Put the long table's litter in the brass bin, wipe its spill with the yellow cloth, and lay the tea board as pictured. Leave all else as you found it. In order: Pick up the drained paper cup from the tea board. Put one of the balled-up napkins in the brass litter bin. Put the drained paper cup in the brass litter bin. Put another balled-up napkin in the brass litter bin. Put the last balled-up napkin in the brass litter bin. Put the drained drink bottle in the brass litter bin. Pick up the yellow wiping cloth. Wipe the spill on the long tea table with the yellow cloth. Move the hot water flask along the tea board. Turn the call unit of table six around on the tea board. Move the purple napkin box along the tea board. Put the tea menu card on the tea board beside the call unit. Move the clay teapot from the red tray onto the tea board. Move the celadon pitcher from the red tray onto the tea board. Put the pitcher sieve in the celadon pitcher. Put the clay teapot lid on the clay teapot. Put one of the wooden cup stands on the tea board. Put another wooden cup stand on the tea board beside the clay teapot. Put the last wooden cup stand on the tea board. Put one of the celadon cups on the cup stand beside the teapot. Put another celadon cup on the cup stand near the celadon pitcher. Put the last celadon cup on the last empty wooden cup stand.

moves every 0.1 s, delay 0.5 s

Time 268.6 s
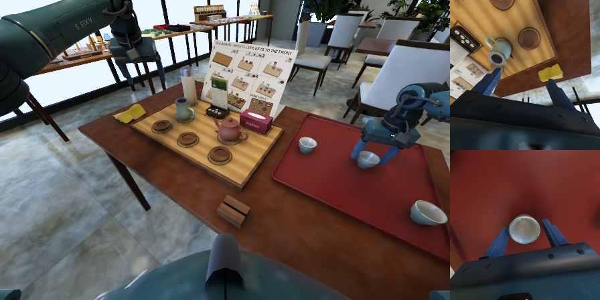C545 R618604340500600500406500535062e625535266 L437558392495594534401500484094e417523304 E500543

R490484500500500500490
R478469500500499500500
R465470501500497499500
R455480502499497500500e491486511
R451485503499497500500
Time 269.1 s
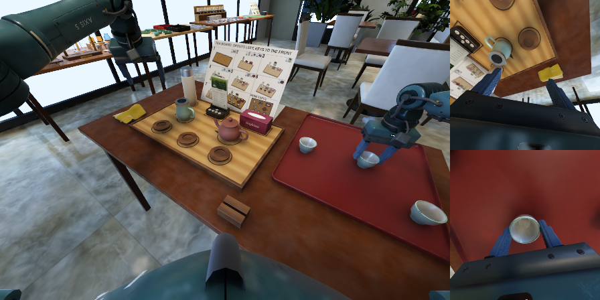C545 R618604340500600500406500535057e625535266 L437558392495594534401500484094e417523304 E500543

R450485502500497500500
R450485502500497500500
R449485502500497500500
R449486502500497500500
R450487502500496501500e479488520
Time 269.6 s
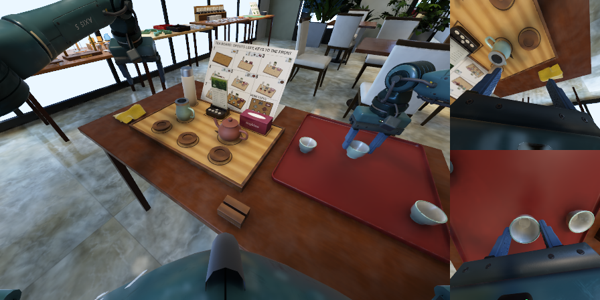C545 R599591341500600500405501531057e621529270 L437558392495594534401500484094e417523304 E500543

R449489503500496501500e475486521
R449492503500497500500
R448494502500497500500
R448496502500497500500
R448498503500497500500
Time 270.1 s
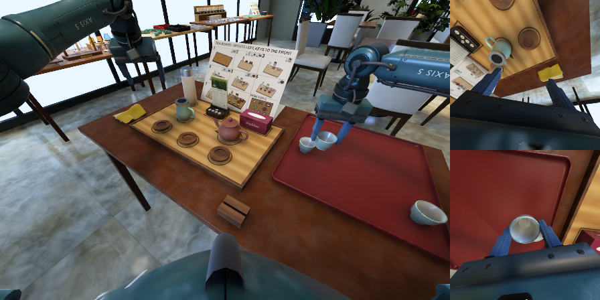C545 R571583343500600500403500525057e612523280 L437558392495594534401500484094e417523304 E500543

R448500503500497501500
R448502502500497501500
R449503502501497500500e461497516
R447503503501497500500e457498515
R447503503500497500500e456502513
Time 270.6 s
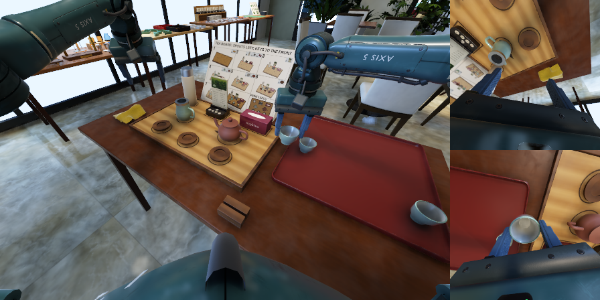C545 R542581345501600500402501520057e596519293 L437558392495594534401500484094e417523304 E500543

R448504502500497500500e455505511
R451504502501497500500e457505507
R464507502501497501500e467506505
R479510501500498501500
R491510501
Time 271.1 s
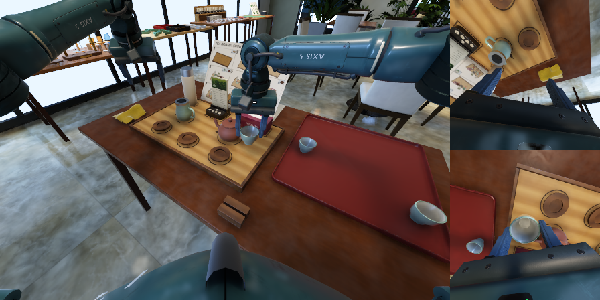C545 R514582347501600500401501514057e574520302 L437558392495594534401500484094e417523304 E500543

R497508500
R499505500
hold
hold
R501500500
